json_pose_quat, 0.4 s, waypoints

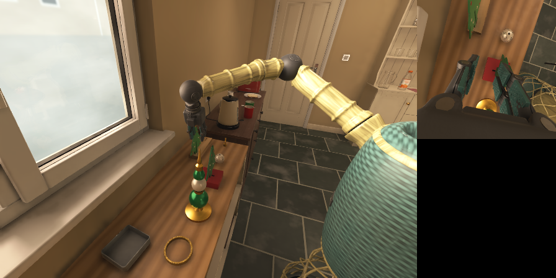R 770 21 252, 10 -31 -94, -95 -33 1, 40. Camera 264 637 665, 51 -71 -48, -80 -60 4
{"arm": {"position": [0.770, 0.021, 0.252], "rotation": [0.100, 0.803, -0.572, 0.133], "gripper": 0.040}}

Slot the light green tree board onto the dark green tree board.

{"arm": {"position": [0.873, -0.043, 0.221], "rotation": [0.117, 0.794, -0.574, 0.165]}}
